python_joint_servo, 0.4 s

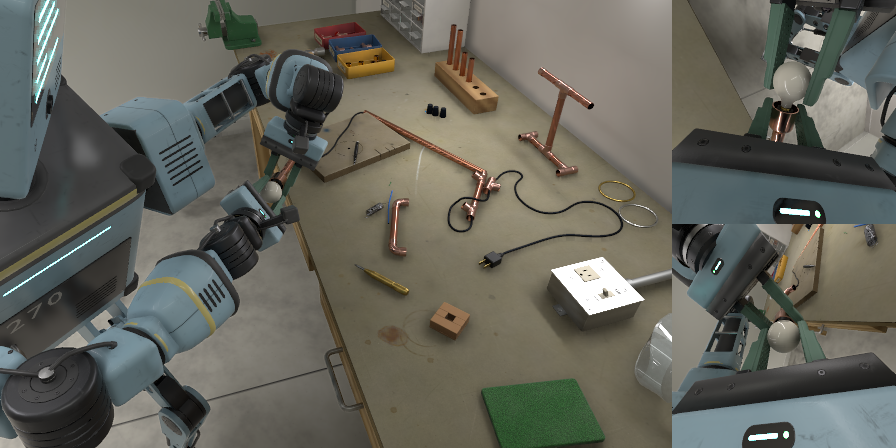R joints 117 -16 -96 88 -30 11 171, 251 358 134, -40 90 -18, 60 11 -79, 39. L joints -48 77 99 131 131 -109 -28, 234 389 123, -26 -37 -89, -87 -32 39, 31. Torso joints 382. Camera 824 -194 727, -46 60 -65, 81 59 -3
right.servo_j([2.046, -0.277, -1.668, 1.538, -0.526, 0.199, 2.986])
right.gripper.move(0.039)
left.servo_j([-0.845, 1.342, 1.729, 2.282, 2.283, -1.900, -0.495])
left.gripper.move(0.031)
torso.move(0.382)

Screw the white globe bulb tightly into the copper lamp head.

right.servo_j([2.014, -0.272, -1.646, 1.541, -0.663, 0.210, 2.544])
right.gripper.move(0.052)
left.servo_j([-0.848, 1.343, 1.727, 2.285, 2.278, -1.901, -0.496])
left.gripper.move(0.000)
torso.move(0.383)
